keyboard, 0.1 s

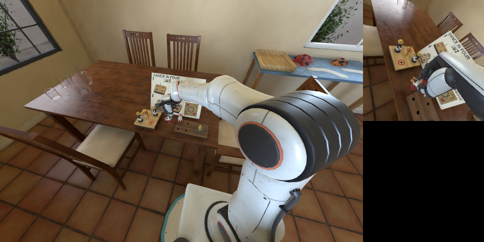R -79 568 546, 1 100 -2, -46 2 89, 11, tips 21 47 177, 34 79 178, 9 79 178, -14 58 89, -31 56 80. Camera 1487, 0 76 65, 100 0 0

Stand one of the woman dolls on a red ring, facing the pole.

> a8 r1 w2 e4 x11
